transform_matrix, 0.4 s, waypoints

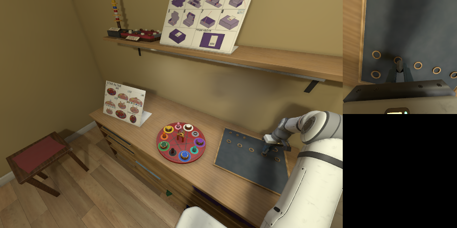R 694 -70 64, 1 0 -100, -43 90 -1, 17. Base. Camera -6 196 743, 63 42 -65, 55 -83 0
matrix: -0.902 -0.432 0.015 0.694 -0.432 0.902 0.000 -0.070 -0.014 -0.006 -1.000 0.064; gripper: 0.017
base: 0.000 0.000 0.000

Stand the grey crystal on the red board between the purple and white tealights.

matrix: -0.942 -0.335 0.009 0.663 -0.335 0.942 0.001 0.078 -0.009 -0.002 -1.000 0.102; gripper: 0.000
